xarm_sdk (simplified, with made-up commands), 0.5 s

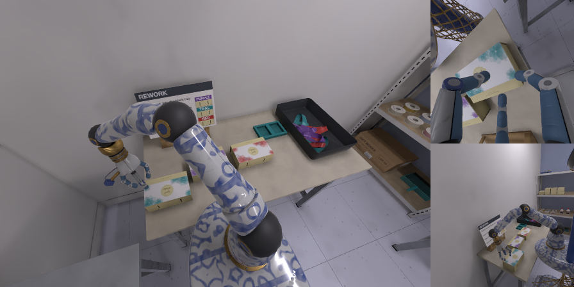R 388 336 136, -29 -19 -94, 84 41 -35, 50, tips 0 -33 146, 29 17 147, -29 16 147. Base. Camera 13 129 774, 60 -18 -78, -29 -96 0
arm.set_servo_cartesian([388.3, 335.8, 136.0, -159.6, 2.3, 117.1])
arm.set_gripper_position(302)
arm.move_thumb(0.0, -33.0, 146.5)
arm.move_index(29.3, 16.7, 147.0)
arm.move_middle(-28.5, 16.4, 146.7)
base.move(0.0, 0.0, 0.0)

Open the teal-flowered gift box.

arm.set_servo_cartesian([390.4, 335.1, 106.8, -159.6, 2.3, 116.5])
arm.set_gripper_position(303)
arm.move_thumb(0.0, -33.2, 146.5)
arm.move_index(29.6, 16.3, 146.8)
arm.move_middle(-28.2, 17.0, 146.4)
base.move(0.1, 0.2, 0.0)
